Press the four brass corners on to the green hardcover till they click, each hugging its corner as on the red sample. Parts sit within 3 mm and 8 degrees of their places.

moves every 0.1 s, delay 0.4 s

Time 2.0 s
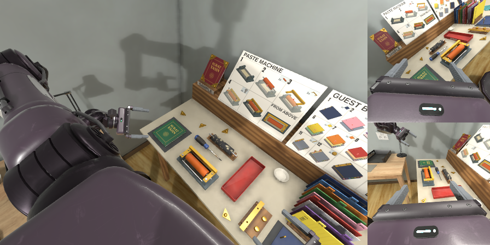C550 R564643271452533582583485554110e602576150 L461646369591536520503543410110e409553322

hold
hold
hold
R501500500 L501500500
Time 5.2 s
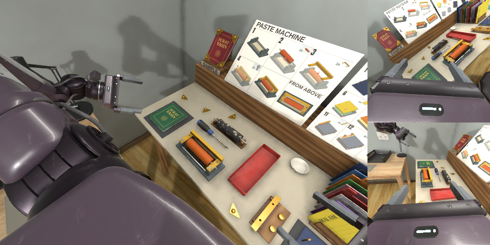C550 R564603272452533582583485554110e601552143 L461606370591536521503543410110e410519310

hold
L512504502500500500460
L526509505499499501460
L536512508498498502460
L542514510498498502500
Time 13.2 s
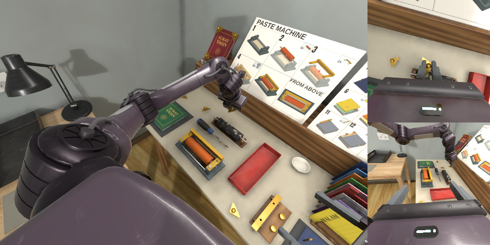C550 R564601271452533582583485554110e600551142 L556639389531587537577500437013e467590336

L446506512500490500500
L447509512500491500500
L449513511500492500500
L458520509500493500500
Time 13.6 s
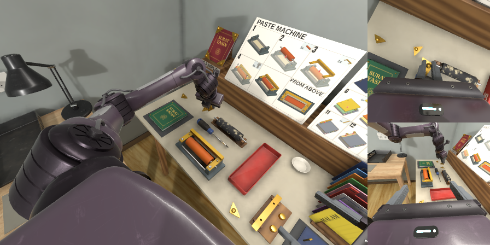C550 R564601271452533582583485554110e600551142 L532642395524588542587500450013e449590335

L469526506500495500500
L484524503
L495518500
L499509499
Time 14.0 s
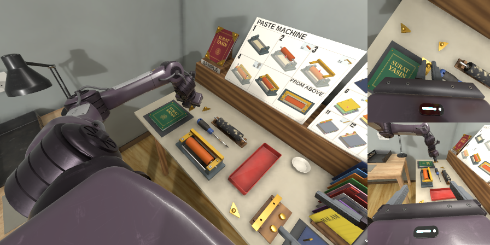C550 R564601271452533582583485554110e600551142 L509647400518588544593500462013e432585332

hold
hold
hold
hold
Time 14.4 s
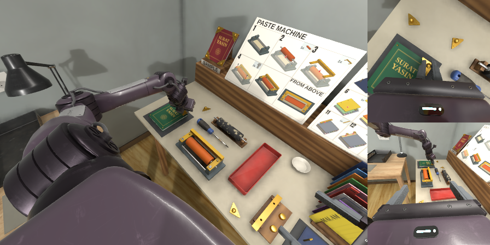C550 R564601271452533582583485554110e600551142 L503657401517588544594500465013e428584329

hold
L501499498
hold
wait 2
L500501498
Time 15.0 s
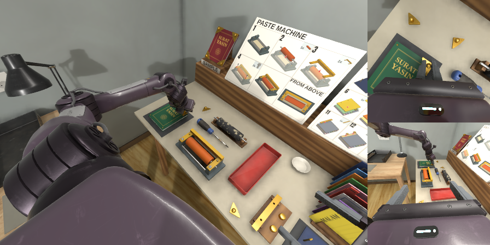C550 R564601271452533582583485554110e600551142 L503657401517588545594500465013e428584329

L500503498
L500504498
L500503498
L500503499
L499503499
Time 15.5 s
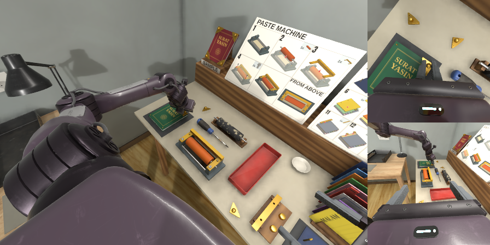C550 R564601271452533582583485554110e600551142 L503657401517588545594500465013e428585329

L499503499
L499504499
L499505499
hold
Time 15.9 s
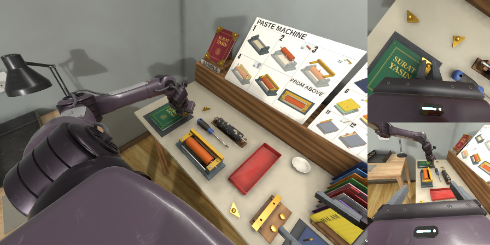C550 R564601271452533582583485554110e600551142 L503659401517588545594500465013e428585329

L499505500
hold
L499502499
L499500499
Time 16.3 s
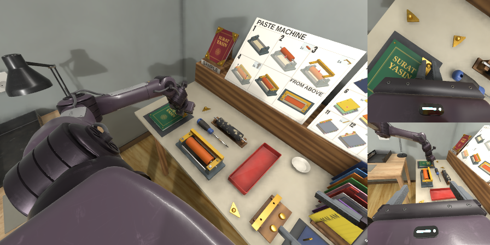C550 R564601271452533582583485554110e600551143 L503660401517588545594499465013e428585330

L499497499
L499495499
hold
L500496499
L500497499
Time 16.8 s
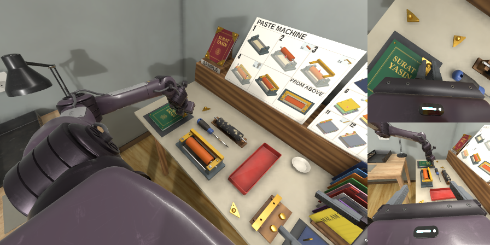C550 R564601271452533582583485554110e600551142 L503659401517588545594500465013e428585329

hold
hold
L499500499
L499502499500500500525
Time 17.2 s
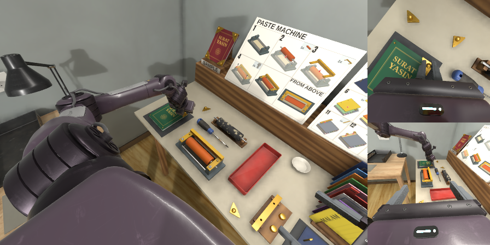C550 R564601271452533582583485554110e600551142 L503658401517588545594499465013e428585329

L500502498
hold
L500499499501500500500
hold
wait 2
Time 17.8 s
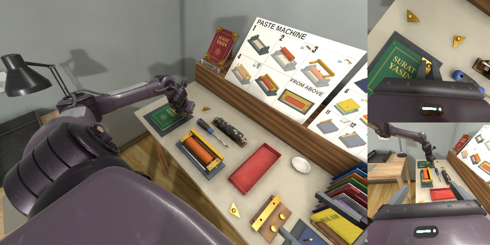C550 R564601271452533582583485554110e600551142 L503659401517588544594500465013e428585329

hold
hold
hold
L501485499500499500500
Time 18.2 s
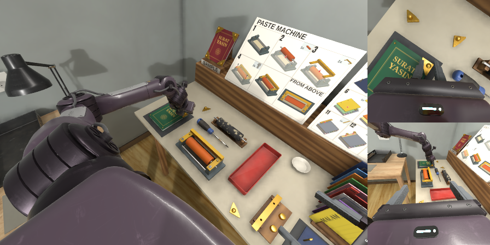C550 R564601271452533582583485554110e600551142 L503659401517588545594500465033e428585329

L505472502500497500500
L518471509500494500500
L532479516499491500500
L542492520499490500500
L545503521500490501500
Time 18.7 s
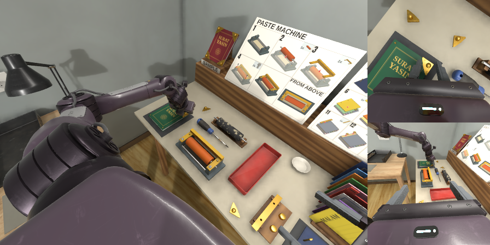C550 R564601271452533582583485554110e600551142 L504657401517588545594500466038e428585329

L540510518500491501500
L532512514501493500500
R498499498 L520513509501495500500
L508512504
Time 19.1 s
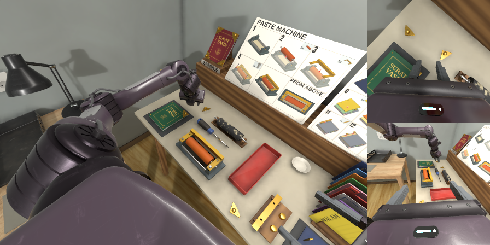C550 R564601271452533582583485554110e600551142 L514648407513588546597499475038e444589334

L502507501
L500502500
hold
hold
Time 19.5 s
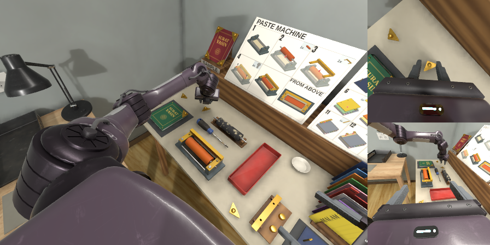C550 R563601271452533582583485554110e599551142 L530654414505588546599500488038e462591336

hold
hold
hold
L498499499
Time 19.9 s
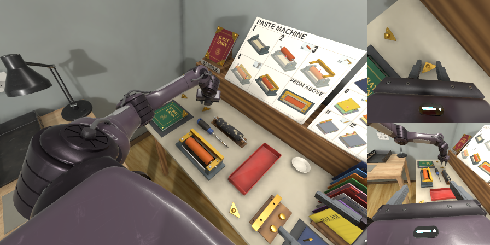C550 R564601271452533582583485554110e600551142 L531656415505588547599500488038e464591336

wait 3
L500507498500499499492
L500515497
L500516497
L499512498
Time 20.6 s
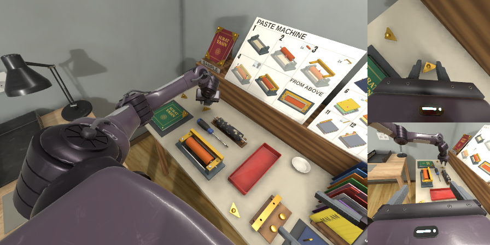C550 R564601271452533582583485554110e600551142 L531656415505588547599500488038e463591336

L499506498
L499501499
hold
L499499499500500500470
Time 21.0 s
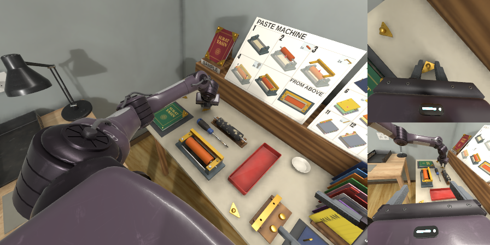C550 R564601271452533582583485554110e600551142 L531661414506588547599500489030e464592335

hold
hold
hold
hold
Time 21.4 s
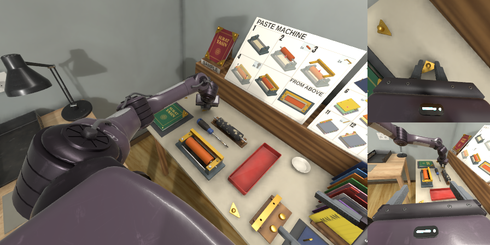C550 R564601271452533582583485554110e600551142 L531663414506588547599500489023e464593335

hold
L498488500500501500500
L495477500500503500500
L483472502500506500500
L470475503500509500500e472493501
L460482506500512500500e464492499
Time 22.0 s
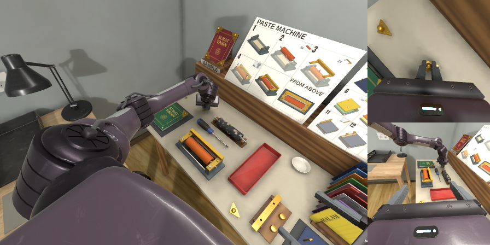C550 R564601271452533582583485554110e600551142 L531663414506588547599500489013e464593335

L455490507500514500500
L454496507499514499500
L454499507499514499500
L455501507500514500500
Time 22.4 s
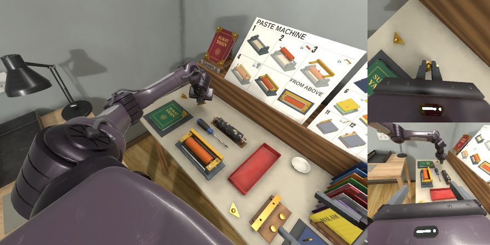C550 R563602271452533582583485554110e600551142 L522652416511588546598500478013e455590336

L456502506501513500500
L461506505500510500500
L469510504500507500500
L482512502
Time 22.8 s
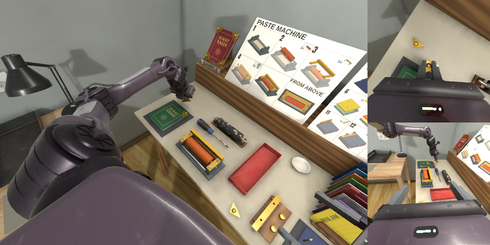C550 R564601271452533582583485554110e600551142 L504651419520588543592499460013e438584334

L493511500
L499506498
hold
hold
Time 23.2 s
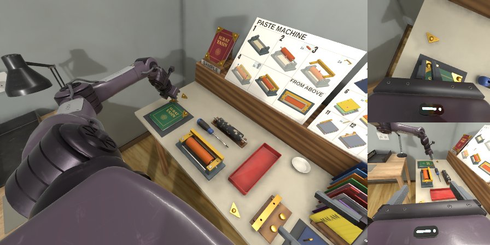C550 R564601271452533582583485554110e600551142 L486655422526588539584499445013e429579332

hold
hold
hold
hold
hold
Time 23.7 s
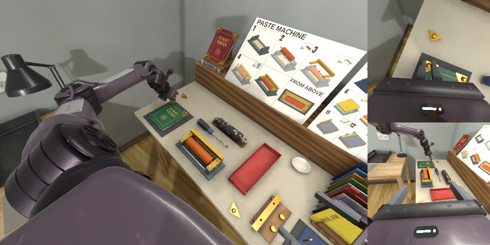C550 R564601271452533582583485554110e600551142 L486657422526588539584499446013e429580332

hold
L501500499500501500500
L500502500
L500503500
L500503499
L500502498
L499502498
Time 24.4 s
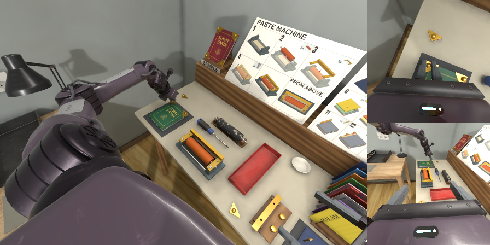C550 R564601271452533582583485554110e600551142 L486657422526588539584499445013e429580332

L500502498
L500503498
L500504498
L500504498
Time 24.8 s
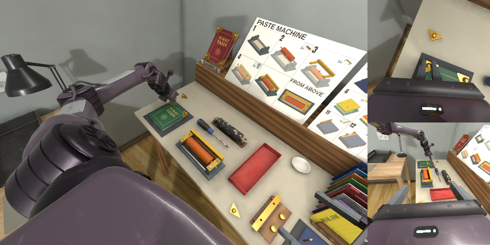C550 R564601271452533582583485554110e600551142 L486659422527588539583499445013e430581332

hold
hold
L500501498
L500499498
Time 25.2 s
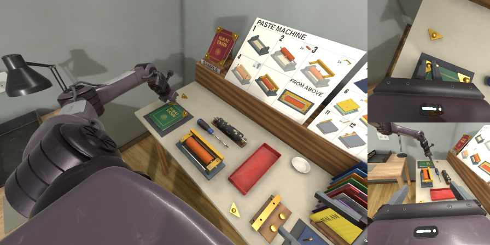C550 R564601271452533582583485554110e600551143 L486660422527588540583499445013e430581332

L500496498
L500494498
hold
hold
hold
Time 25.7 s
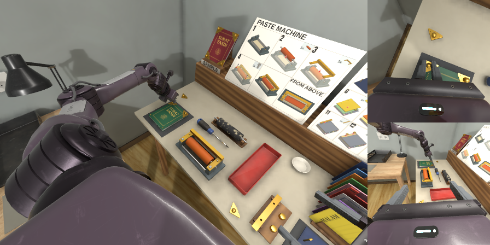C550 R564602271452533582583485554110e600552142 L486660422526588539583499445013e430581332

hold
L499500498
L500502498500500500525
L500502498
hold
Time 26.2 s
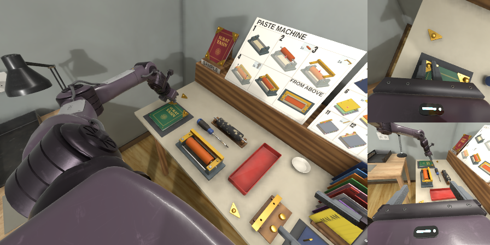C550 R564601271452533582583485554110e600551142 L486659422527588539583499445013e429580332

hold
hold
hold
hold
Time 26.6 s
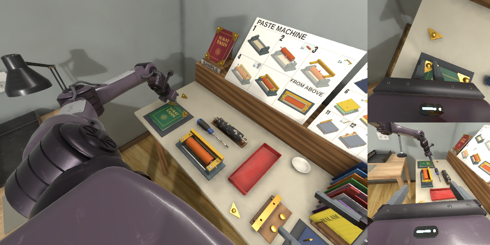C550 R564601271452533582583485554110e600551142 L486660422527588539583499445026e430581332

hold
L502488502501496500500
L505479506501491500500
L509480511501487500500
L513488514501484500500
L514494516501483500500
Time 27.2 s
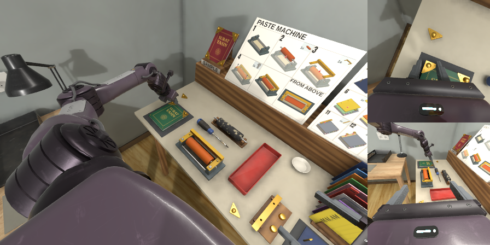C550 R564601271452533582583485554110e600551142 L486659422526588539584499446038e430581332

L513496516501483500500
L513498516501483500500
L513499516501483500500
L514502517501483500500
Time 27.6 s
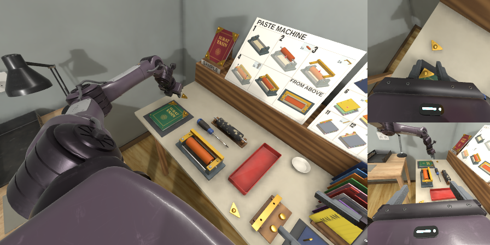C550 R564601271452533582583485554110e600551142 L490653428517588545593500464038e434582334

L514504517501484500500
L510507511501488500500
L505508505501493500500
L501505502501497500500
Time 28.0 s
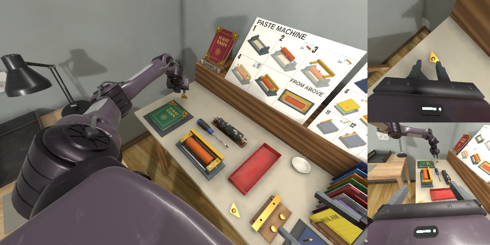C550 R564601271452533582583485554110e600551142 L496653436505587549599500490038e448584338

hold
hold
hold
L500507497501500500492
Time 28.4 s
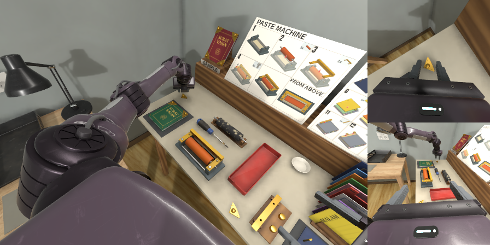C550 R564601271452533582583485554110e600551142 L500656440498587549600500505038e461584339

L499515496
L499516496
L499512497500499500500
L499506498
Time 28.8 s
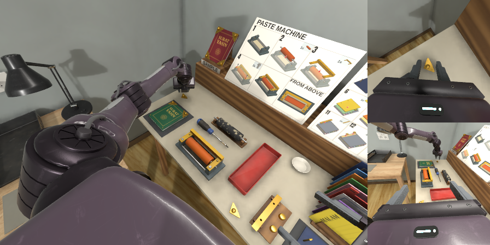C550 R564601271452533582583485554110e600551142 L500656441498587550600500505038e462584340

hold
hold
L499499498500500500470
L499499498
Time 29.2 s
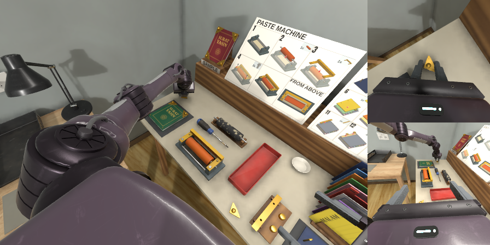C550 R564601271452533582583485554110e600551142 L500663440497587550600500506030e463586339

hold
hold
hold
hold
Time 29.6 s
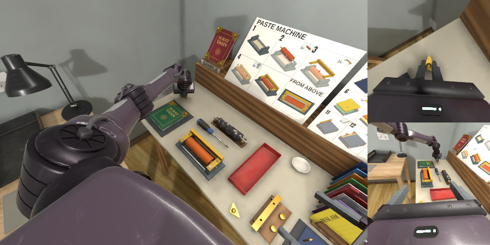C550 R564601271452533582583485554110e600551142 L499663440497587550600500506013e463586339

L499487497500501500500
L496476495500503500500
L486470487500506500500
L477471477500510500500
L469479470500513500500e444496488
L465489467500514500500
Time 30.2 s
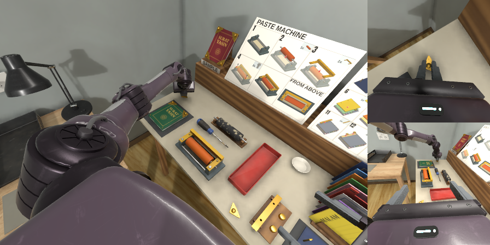C550 R564601271452533582583485554110e600551142 L500662440497587550600500505013e462586339

L464496466500516500500
L465498465499517500500
L467499466499516500500
L469499468500514499500
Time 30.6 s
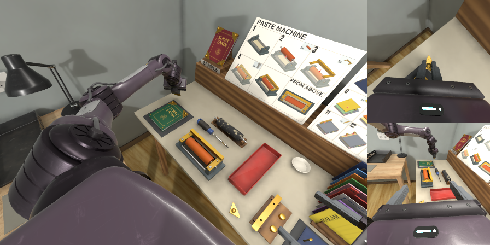C550 R564601271452533582583485554110e600551142 L491650431504586551600500492013e441584335

L470500468500514499500
L470502466499515500500e500422498
L470505467499513500500e505447497
L472510472500509499500
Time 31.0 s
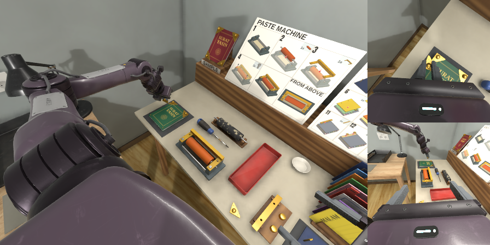C550 R564601271452533582583485554110e600551142 L474650415517586548594501466013e418569328

L481513481500505499500
L490514491500502500500
L497510497
hold
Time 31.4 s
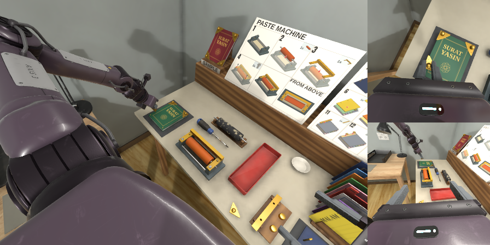C550 R564601271452533582583485554110e600552142 L461652402526587543586500448013e415539327

hold
hold
hold
L499501500
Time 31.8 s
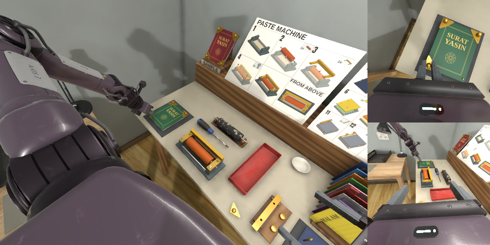C550 R564602271452533582583485554110e601552142 L458657398528586542584500446013e415538326

L498503500
L499503500
L500503499
L501502498
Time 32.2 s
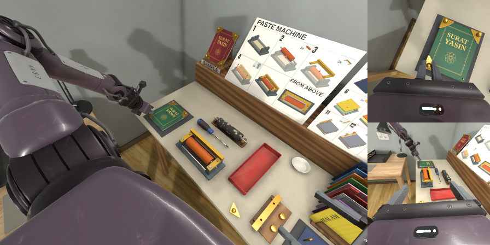C550 R564601271452533582583485554110e600551142 L458657398527586542584500446013e415538326

L501502498
L500502499
L500503499
L500503499
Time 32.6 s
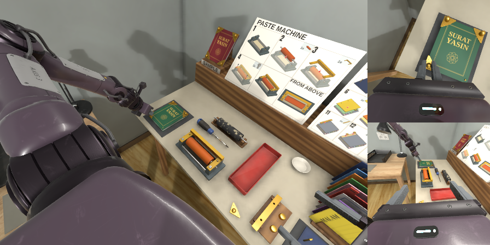C550 R564601271452533582583485554110e600552142 L457659398527586542584500446013e415540326

L500504499
hold
hold
L500502499
